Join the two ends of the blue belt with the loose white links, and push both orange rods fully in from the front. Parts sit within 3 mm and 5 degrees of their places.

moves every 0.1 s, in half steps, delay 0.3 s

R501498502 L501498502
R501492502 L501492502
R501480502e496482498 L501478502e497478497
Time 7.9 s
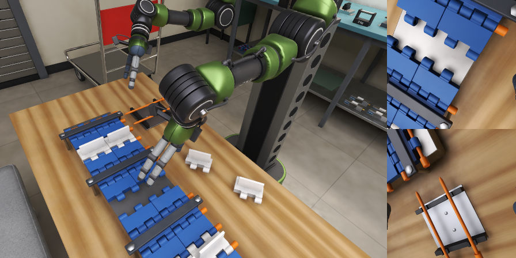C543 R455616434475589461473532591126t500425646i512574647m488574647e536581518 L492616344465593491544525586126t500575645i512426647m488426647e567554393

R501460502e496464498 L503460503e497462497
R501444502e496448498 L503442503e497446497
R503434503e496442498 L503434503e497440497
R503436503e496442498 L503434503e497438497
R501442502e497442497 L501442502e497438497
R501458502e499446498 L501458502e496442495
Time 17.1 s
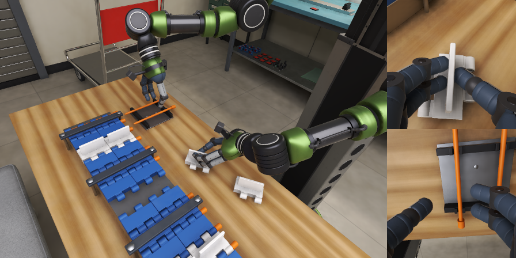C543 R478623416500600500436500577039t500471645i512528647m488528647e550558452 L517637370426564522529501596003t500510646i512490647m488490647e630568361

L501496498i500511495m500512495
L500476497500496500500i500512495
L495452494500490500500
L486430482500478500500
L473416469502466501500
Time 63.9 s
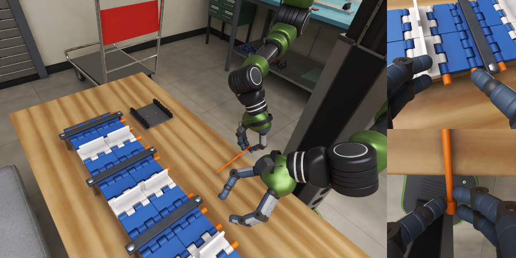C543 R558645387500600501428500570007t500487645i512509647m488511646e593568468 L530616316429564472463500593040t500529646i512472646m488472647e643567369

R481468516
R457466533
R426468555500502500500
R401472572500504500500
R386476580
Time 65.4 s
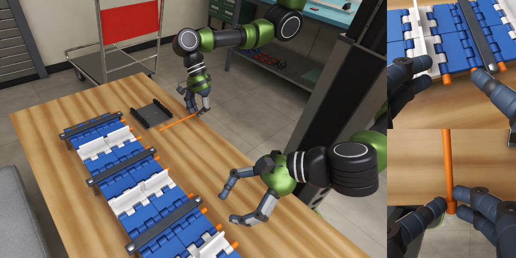C543 R512634420501600500432501573006t500487645i512509647m488511646e582568460 L530616316429564472463500593040t500529646i512472646m488472647e643567369

R450502538
R472502522
hold
hold
hold
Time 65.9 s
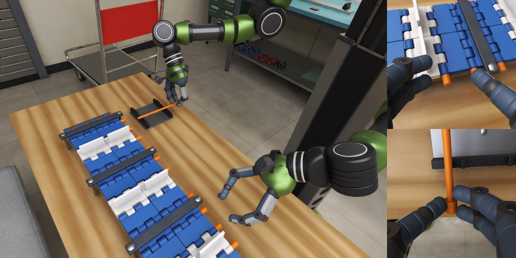C543 R495634432501600500434500575006t500487645i512509647m488511646e568565459 L530616316429564472463500593040t500529646i512472646m488472647e643567369

hold
R502506501
R502514501500502500500
R502520501
R503520500
R503518500
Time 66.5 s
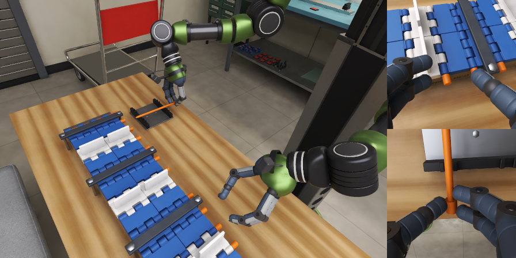C543 R494635432500600500434500575006t500487645i512509647m488511646e566565459 L530616316429564472463500593040t500529646i512472646m488472647e643567369

R503514500
hold
Ri500491496
hold
hold
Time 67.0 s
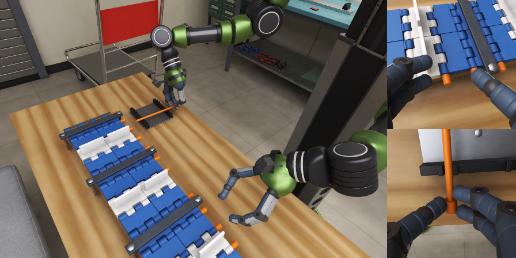C543 R494639432500600500434500575006t500487645i512509647m488511646e566565459 L530616316429564472463500593040t500529646i512472646m488472647e643567369

Rt500504499i500496499m500496499
Rt500501500i500500501m500499500
R500498500t500499500i500502500m500502500
Rt500497500i500503500m500503500
Rt500496499i500504499m500504499
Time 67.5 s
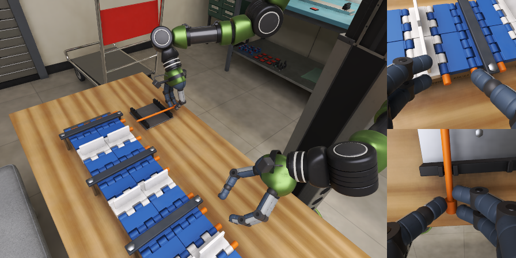C543 R494639432500600500434500575007t500487645i512509647m488512647e566565459 L530616316429564472463500593040t500529646i512472646m488472647e643567369

Rt500492500i500511500m500508500
Rt500490500i500513500m500511500
hold
hold
hold
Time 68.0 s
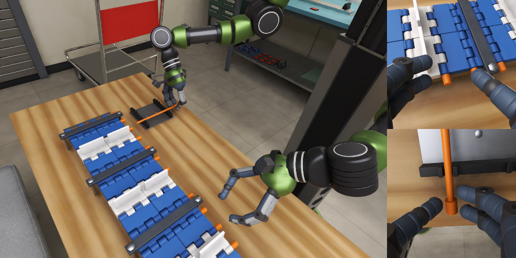C543 R494639432500600500434500575019t500481645i512516647m488517646e565565459 L530616316429564472463500593040t500529646i512472646m488472647e643567369

hold
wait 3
R501488498
R496468495
R478454482499502502500
R452452461
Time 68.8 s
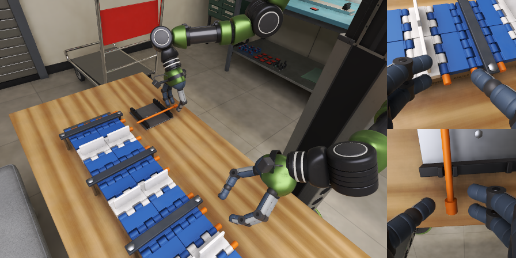C543 R494639432500600500434500575034t500474645i512525647m488525647e565565459 L530616316429564472463500593040t500529646i512472646m488472647e643567369

R435460446499504502500
R430474443500504500500
R440484450
R454490462
R470494473499502502500
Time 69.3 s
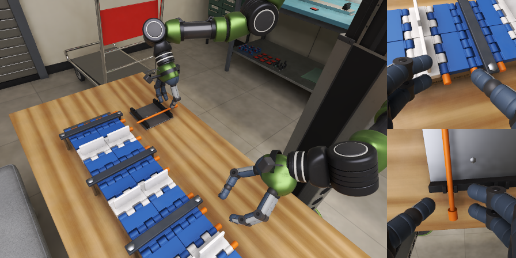C543 R486632426500600500435500576034t500474645i512525647m488525647e560563457 L530616316429564472463500593040t500529646i512472646m488472647e643567369

hold
hold
hold
R502498501500500500500
hold
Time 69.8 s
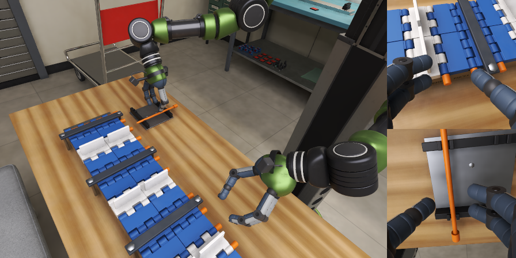C543 R478630420500600500436500577034t500474645i512525647m488525647e550559453 L530616316429564472463500593040t500529646i512472646m488472647e643567369

hold
R502512501t500505500i500494499m500495500
R503526502
R503536502500498500500i500494499m500495500
R503538502t500505500i500495500m500495500
R502534501t500505500i500495500m500495500
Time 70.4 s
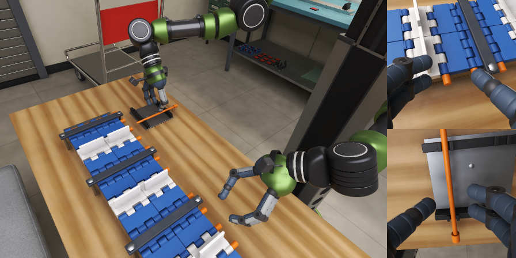C543 R478631420500600500436500577030t500476645i512523647m488523647e550559453 L530616316429564472463500593040t500529646i512472646m488472647e643567369

R502528501m500495500
R502518501500500500500t500505500i500495500m500495500
R503512500t500505500i500495500m500495500
Rt500505500i500495500m500495500
Rt500505500i500495500m500495500
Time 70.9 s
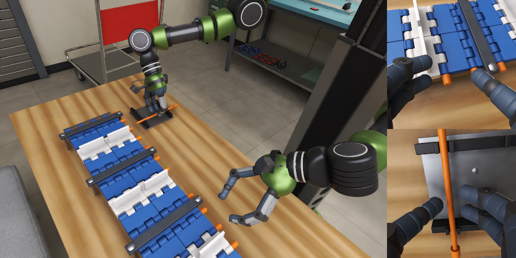C543 R478638420500600500436500577016t500483645i512516646m488516647e548558453 L530616316429564472463500593040t500529646i512472646m488472647e643567369

Rt500505500i500495500m500495500
R502500501t500502500i500495500m500495500
Ri500499500m500499500
Rt500505498i500496498m500496498
Rt500511495i500493496m500493496
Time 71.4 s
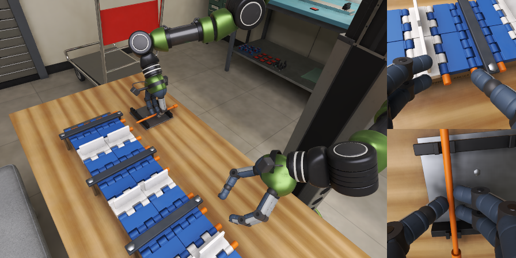C543 R478639420500600500436500577004t500489646i512510647m488510647e547557453 L530616316429564472463500593040t500529646i512472646m488472647e643567369

Rt500514493i500490495m500490495
Rm500491496
hold
R502496501t500514493i500489495m500489495
R502486501t500517492i500486494m500486494 L503498500504504501500
R504474498t500518491 L503498500509506504500
R517468480 L503498500515510506500
R535470458i500485493 L504498498520514507500
R557474428 L504498498523516506500
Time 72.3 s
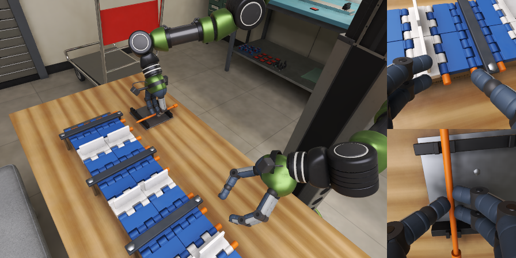C543 R478639420500600500436500577001t500491645i512509646m488509646e548557453 L530616316428564473464499593040t500529646i512472646m488472647e643567369

R572478404 L503498495524516505500
R582482389 L503500495524516505500
R586484384 L502498497524516505500
R587486383 L502500497522516504500
R587490383 L501498498519514504500
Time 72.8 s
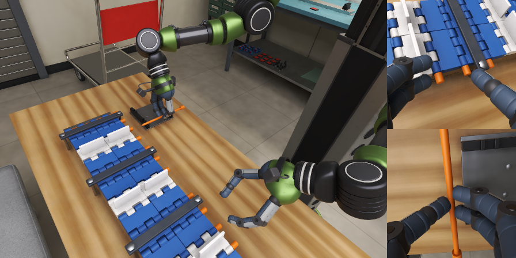C543 R485634411500600500436500577001t500491645i512509646m488509646e554560451 L530616316424564487472486595040t500529646i512472646m488472647e639568366

R585492381 L503498500515510503500
R585494381 L503498500510508503500
R583496380
R581498381
R569502390
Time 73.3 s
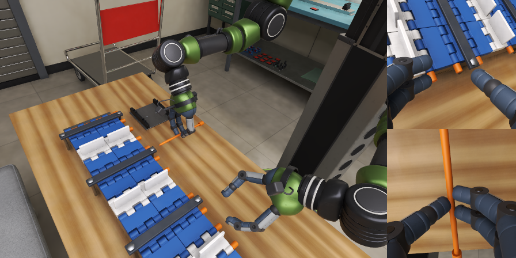C543 R503631385500600501436499577001t500491645i512509646m488509646e563563446 L530616316422562505483471594040t500529646i512472646m488472647e633568360

R556508405
R537512428
R522514449
R510510473
hold
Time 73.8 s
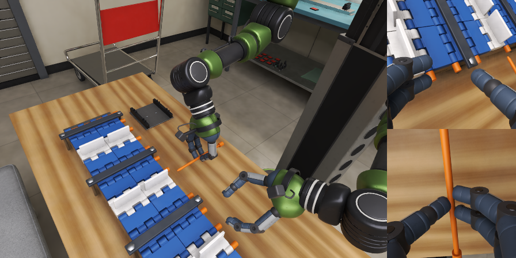C543 R517632363500600501436499577001t500491645i512509646m488509646e565561438 L530616316422562507484469594040t500529646i512472646m488472647e632568359

hold
R502500501
hold
hold
hold
hold
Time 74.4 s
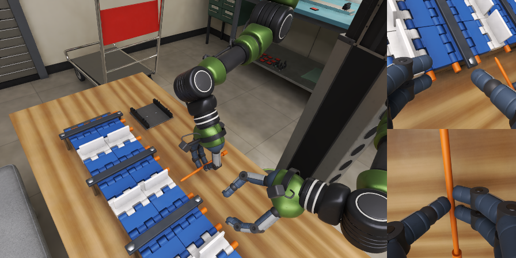C543 R519634357500600500436500577001t500491645i512509646m488509646e564560434 L530616316422562507484469594040t500529646i512472646m488472647e632568359

L499498504
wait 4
R497498498500502500500t500517492m500485493
R490496493
R487496491
R485496490500502500500
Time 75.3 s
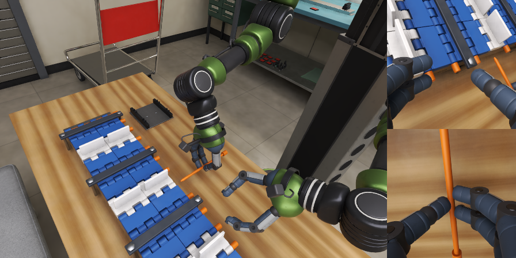C543 R519634357500600500436500577001t500491645i512509646m488509646e564560434 L530616316422562507484469594040t500529646i512472646m488472647e632568359

R485498490
R484498488
R481496486
R479496485
R477498484
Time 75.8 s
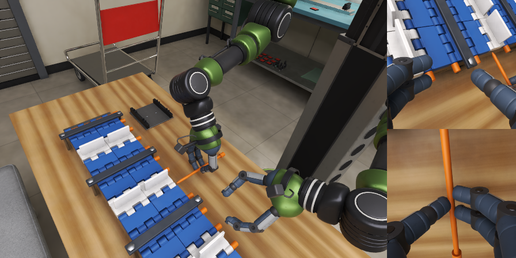C543 R516634355500600500437500578001t500491645i512509646m488509646e562558432 L530616316422562507484469594040t500529646i512472646m488472647e632568359

R474496479
R474496479
R475494480
R480496486
hold
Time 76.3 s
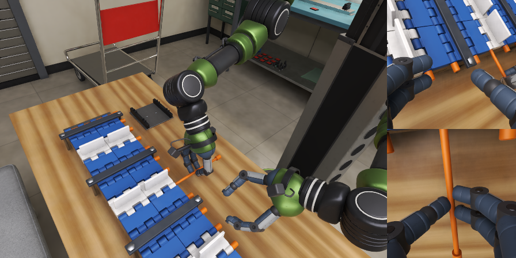C543 R513634352501600501437500578001t500491645i512509646m488509646e558555428 L530616316422562507484469594040t500529646i512472646m488472647e632568359

hold
hold
hold
R500498500500500500500t500508497i500492497m500492497
R500498503t500500499i500499500m500499500
Rt500499500i500502500m500502500
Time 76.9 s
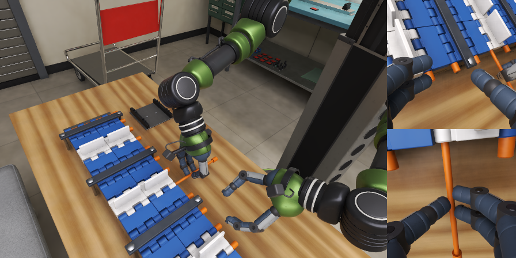C543 R510634351501600501437500578001t500491645i512509646m488509646e555553425 L530616316422562507484469594040t500529646i512472646m488472647e632568359

R505498503499500502500t500498500i500503500m500503500
R515492510493500507500t500497500i500504500m500504500
R528484520486500517500t500494500i500506500m500506500
R544478531479500526500
R555476540473500535500
R563476543469500537500
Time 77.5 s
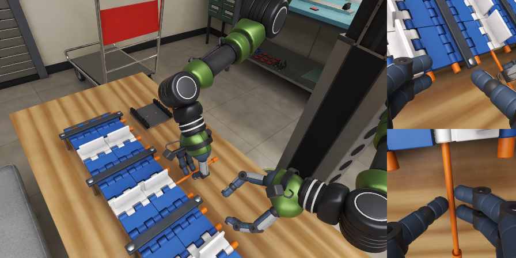C543 R511633351500600500437500578007t500488645i512512647m488512647e556554426 L530616316422562507484469594040t500529646i512472646m488472647e632568359

R566480545468500538500
R567484543468500538500
R567492543468500538500t500499500
R567498541468500538500
R566506542468500538500
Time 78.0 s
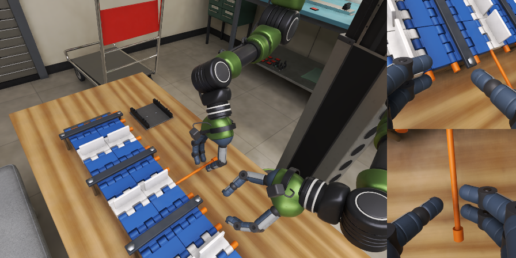C543 R520629357479596483437500578017t500483645i512517647m488517647e576565446 L530616316422562507484469594040t500529646i512472646m488472647e632568359

R562518537469500539500
R556532535469500539500
R540542524472500536500
R521546515475502531500
R500536503482502522500
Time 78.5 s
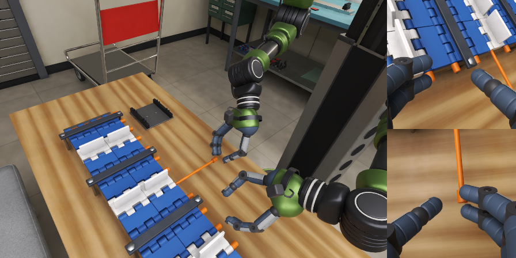C543 R532629364455582463437500578018t500482645i512517647m488517647e594568469 L530616316422562507484469594040t500529646i512472646m488472647e632568359

R484522491
R466508476
R452500463
R441496452i500502501
R434494445i500505502
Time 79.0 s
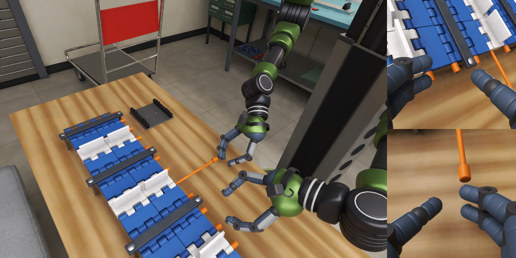C543 R536636366441565452437500578018t500482645i512517647m488517647e597567476 L530616316422562507484469594040t500529646i512472646m488472647e632568359

R430496443i500506503
R428498443i500508504
R429498442i500509504
R427496440i500509504
R429496442i500508504
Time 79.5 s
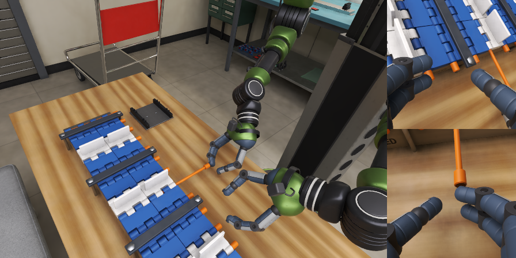C543 R527637359440564452437500578016t500482645i512512644m488517647e592568466 L531616317422562507484469594040t500529646i512472646m488472647e632568359

R430496443i500508504
R437496450
R449496458i500508504
R461496469
R471496479i500508504
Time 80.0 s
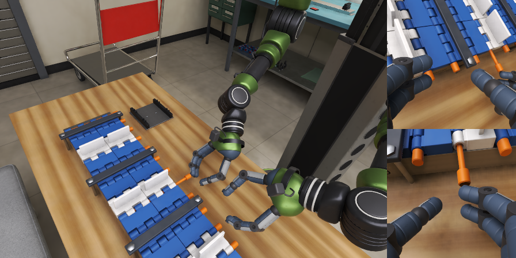C543 R514637349440564452438500578018t500482645i512516646m488517647e583567453 L530616316422562507484469594040t500529646i512472646m488472647e632568359

R479498485
hold
Ri500509504
hold
R484494488i500511504
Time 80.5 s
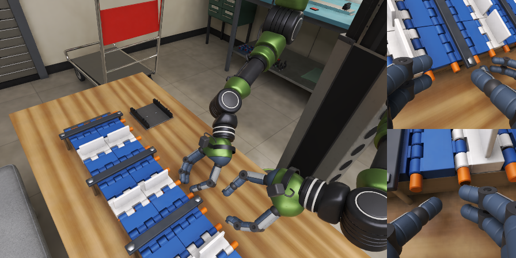C543 R509637344440565452438500578018t500482645i512516646m488517647e578566447 L530616316422562507484469594040t500529646i512472646m488472647e632568359

hold
hold
Ri500512504
hold
Ri500512504
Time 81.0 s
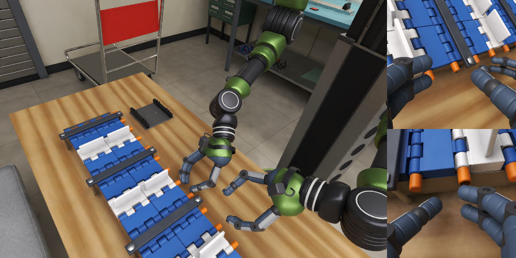C543 R509637344440565452438500578017t500482645i512515646m488517647e578566447 L531616316422562507484469594040t500529646i512472646m488472647e632568359

Ri500512504
hold
hold
Ri500511504
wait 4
R500486507t500496500i500514504m500504500
R515476528499498502500t500488501i500525503m500513500
R521452557498498503500t500480500i500536500m500521500
R522432582498498503500t500475500i500529497m500526500
R516416588t500472500i500520497m500528500
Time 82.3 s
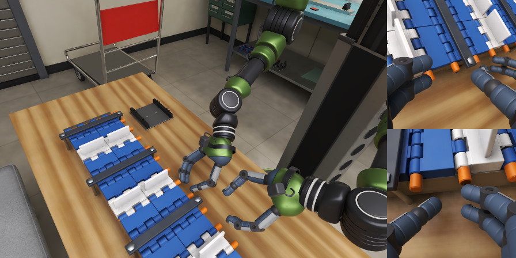C543 R509637344440565452438500578020t500481645i512518647m488517647e578566447 L531616316422562507484469594040t500529646i512472646m488472647e632568359

R507416579498500503500t500476500i500512498m500524500
R500432559498500503500i500506499
R495452541m500508499
R495472524
hold
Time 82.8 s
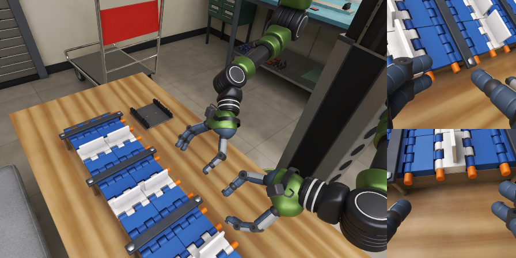C543 R511623358440563451437500578093t500445646i512557647m488553647e589568461 L530616316422562507484469594040t500529646i512472646m488472647e632568359

hold
hold
hold
R502498501
hold
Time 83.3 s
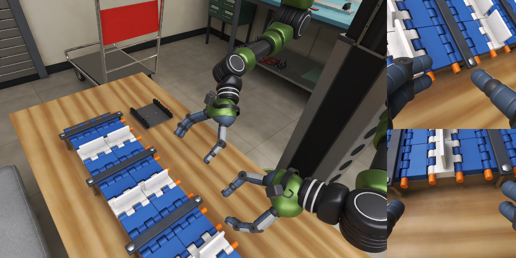C543 R510619362439562451437500578101t500441646i512559646m488558647e592568465 L530616316422562507484469594040t500529646i512472646m488472647e632568359

hold
hold
hold
hold
hold
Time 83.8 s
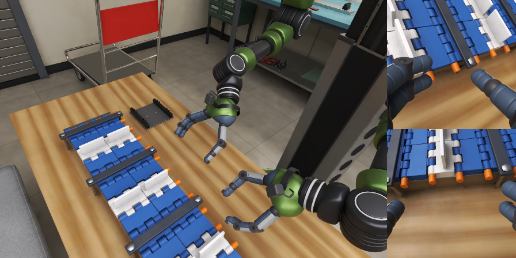C543 R511619362439562451437500578101t500441646i512559646m488558647e592568465 L530616316422562507484469594040t500529646i512472646m488472647e632568359

hold
hold
hold
hold
hold
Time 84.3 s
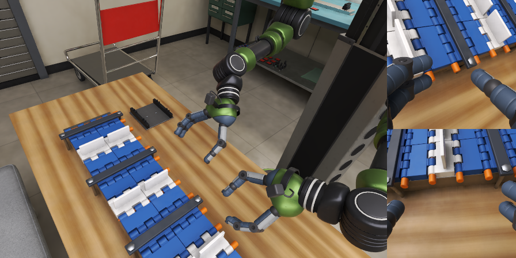C543 R511619362439562451437500578101t500441646i512559646m488558647e592568465 L530616316422562507484469594040t500529646i512472646m488472647e632568359

hold
hold
hold
hold
hold
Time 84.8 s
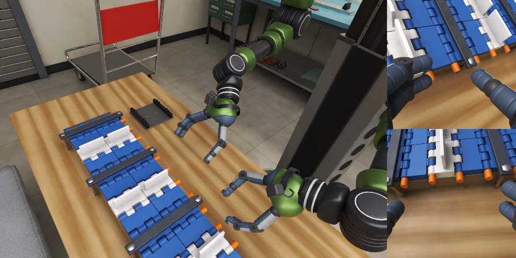C543 R511619362439562451437500578101t500441646i512559646m488558647e592568465 L530616316422562507484469594040t500529646i512472646m488472647e632568359

done
